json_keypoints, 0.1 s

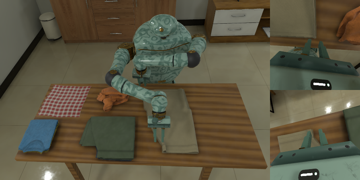R 748 -147 847, 52 -11 -85, -20 -98 0, 26. L 314 -165 840, -10 3 -99, -35 -94 1, 26. Base. Camera 1355 -284 1827, -71 4 -70, 13 99 -7
{"right": {"points": [685.9, -134.3, 949.1, 752.6, -124.6, 847.2, 743.5, -169.3, 847.2]}, "left": {"points": [326.4, -168.7, 959.0, 305.8, -186.3, 839.9, 321.9, -143.2, 839.6]}, "base": [0.0, 0.0, 0.000]}

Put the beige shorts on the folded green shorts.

{"right": {"points": [685.7, -125.9, 949.3, 752.0, -113.8, 847.4, 744.5, -158.8, 847.4]}, "left": {"points": [326.1, -168.1, 959.3, 305.4, -185.8, 840.2, 321.5, -142.7, 839.9]}, "base": [3.4, 14.1, -0.031]}
